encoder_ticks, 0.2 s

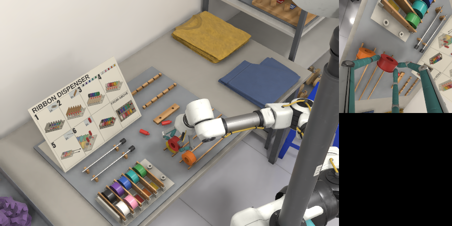R joints 75 29 -82 117 51 -84 65, 612 32 130, 42 17 -89, 83 33 46, 42, tips 0 -59 200, 9 6 199, -10 6 200. Torso joints 328. Base. Camera -334 449 1449, 61 -26 -75, -40 -92 0
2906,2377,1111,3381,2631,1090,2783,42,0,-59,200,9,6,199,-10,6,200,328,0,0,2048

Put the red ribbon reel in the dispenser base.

2908,2295,1087,3390,2603,1047,2864,27,0,-49,200,9,-1,198,-10,-1,199,329,0,0,2048
